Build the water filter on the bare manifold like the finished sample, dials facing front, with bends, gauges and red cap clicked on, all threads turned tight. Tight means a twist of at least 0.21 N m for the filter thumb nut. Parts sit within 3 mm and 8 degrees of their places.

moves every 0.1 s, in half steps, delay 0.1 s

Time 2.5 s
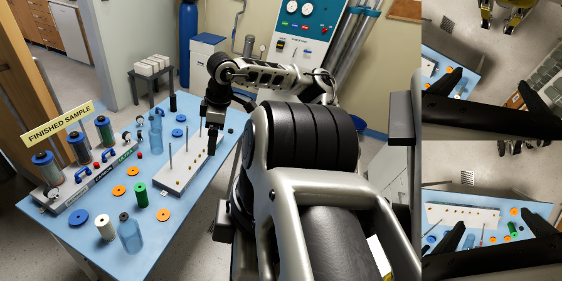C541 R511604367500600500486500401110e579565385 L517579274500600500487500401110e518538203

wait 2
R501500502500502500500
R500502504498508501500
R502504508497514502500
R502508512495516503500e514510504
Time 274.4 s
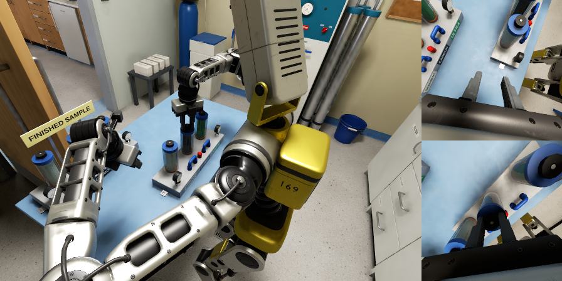C541 R487636419500600500588500547027e532585476 L451625358514588545596500471038e463588265

hold
hold
hold
R500500500500508500500
R500500500500518500500
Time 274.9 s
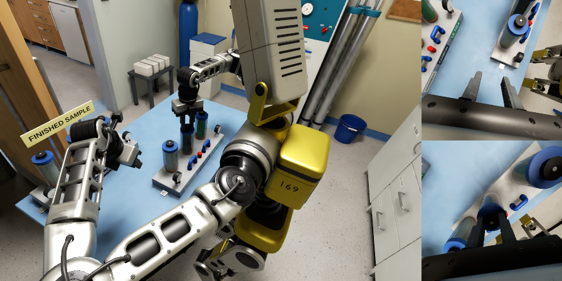C541 R487636419500600500586500551027e532585476 L451625358514588545596500471038e463588265

R500500500500516500500
R500500500500510500500
hold
hold
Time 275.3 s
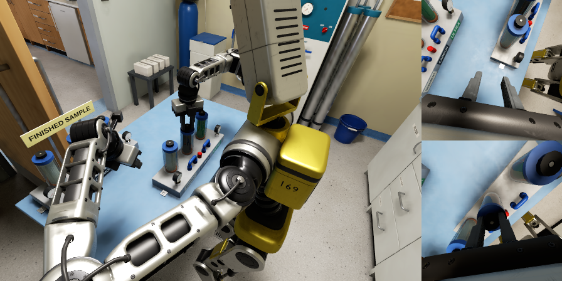C541 R487636419500600500589500545027e532585476 L451625358514588545596500471038e463588265

R500500500500504500512
hold
R500500500500502500500
hold
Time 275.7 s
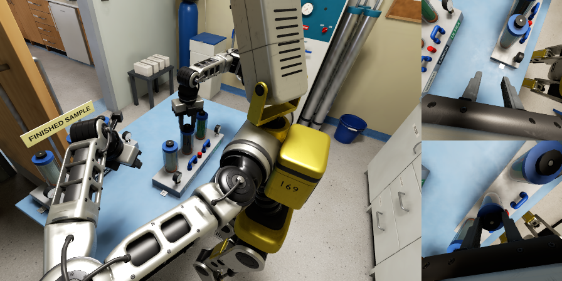C541 R487636419500600500590500544039e532585476 L451625358514588545596500471038e463588265

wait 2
R500482500
R504460503500500500540
R521438513500500500540
R541426528500500500540
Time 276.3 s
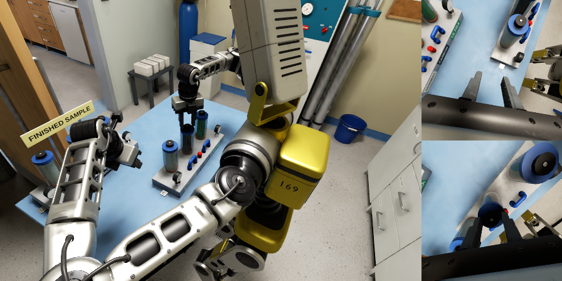C541 R488630420500600500590500544060e534582477 L451625358514588545596500471038e463588265

R559428540500500500535
R568438544
R554454536
R536468523
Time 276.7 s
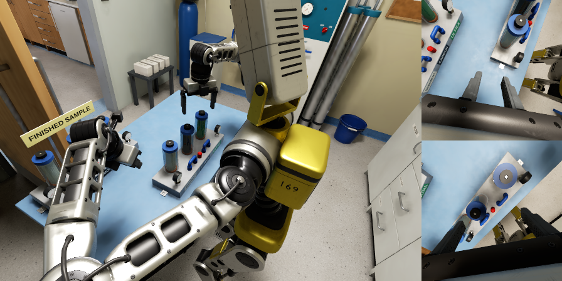C541 R501615428499600500590501544110e548577482 L451625359514588545596500471038e463588265

R517484511
hold
hold
hold
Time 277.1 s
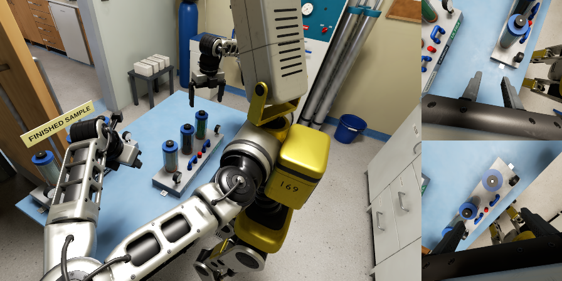C541 R504612430499600500590500544110e550577482 L451625358514588545596500471038e463588265

hold
hold
hold
hold
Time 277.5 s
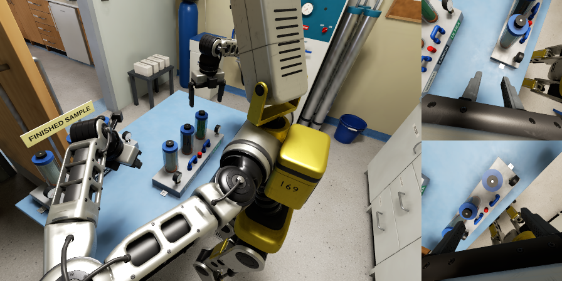C541 R504612430500600500590500544110e550577482 L451625358514588545596500471038e463588265

hold
hold
hold
hold
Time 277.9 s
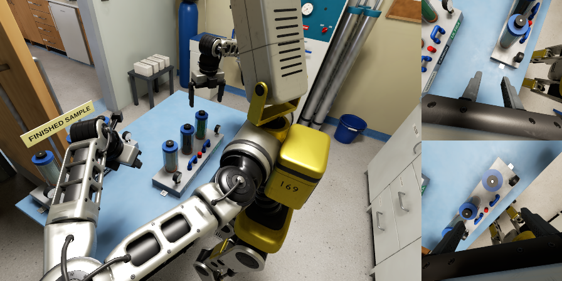C541 R504612430500600500590500544110e550577482 L451625358514588545596500471038e463588265

done
